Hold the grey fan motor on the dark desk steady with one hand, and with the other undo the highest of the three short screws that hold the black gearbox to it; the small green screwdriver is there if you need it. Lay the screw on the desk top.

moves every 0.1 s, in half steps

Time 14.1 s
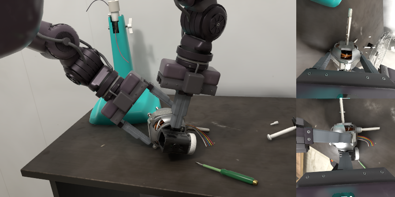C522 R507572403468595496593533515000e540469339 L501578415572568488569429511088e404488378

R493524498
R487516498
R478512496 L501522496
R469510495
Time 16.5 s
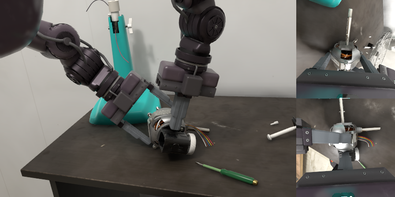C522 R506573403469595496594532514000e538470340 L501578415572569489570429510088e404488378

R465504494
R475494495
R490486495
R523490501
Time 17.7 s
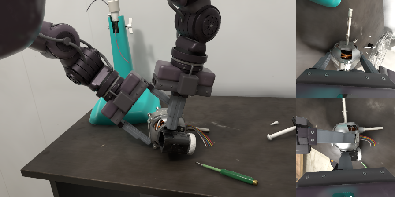C522 R504573403469595496594531514000e538470340 L501578415572569489570429510088e404488378

R488484495e506484500
R521492502e508492498
R539510503 L498522494
R526522502
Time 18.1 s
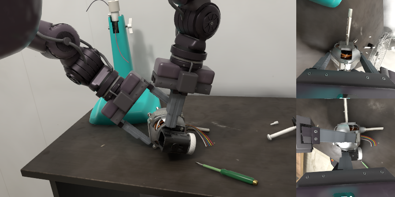C522 R506572403468595495594532515000e539469340 L501578415572568488569429511088e404488378

R500524500
R485514498
R476512497
R467508495 L501522496
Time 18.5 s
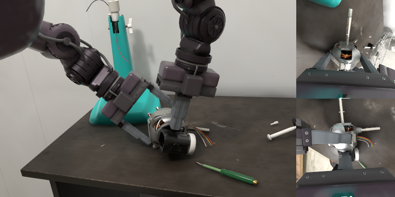C522 R507573403469595496594531514000e538470340 L501578415572569489570429510088e404488378

R460502493
R469492493
R484482495
R504482499
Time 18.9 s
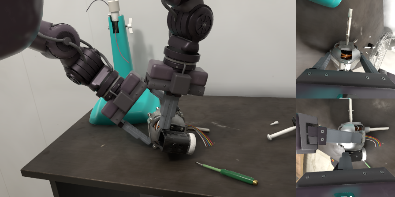C522 R501571402468595495594532515000e539469340 L501578415572568488569429511088e404488378

L498522494
hold
hold
R524510503
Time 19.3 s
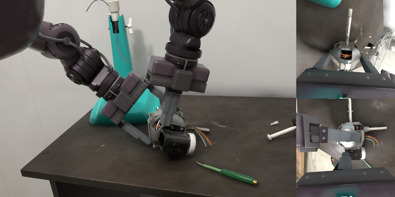C522 R502570402468595495593532515000e539468340 L501578415572569488570429510088e404488378

R544522507
R530528503
R502526499
R484514496
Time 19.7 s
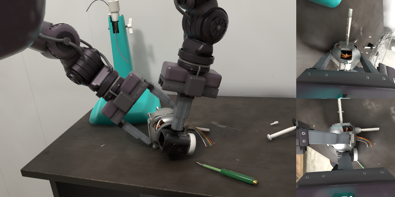C522 R507574403468595495593533515000e538471340 L501578415572569488570429510088e404488378

R471508494
R462504493 L501522496
R455500491
R467492494
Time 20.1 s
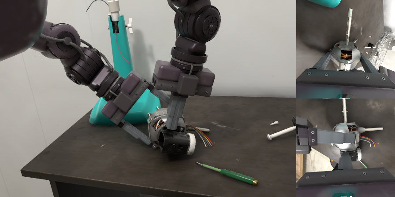C522 R504573403469595496594531514000e538470340 L501578415572569488570429510088e404488378

R486486496
R530492503
R549510504 L498522494
R532526501
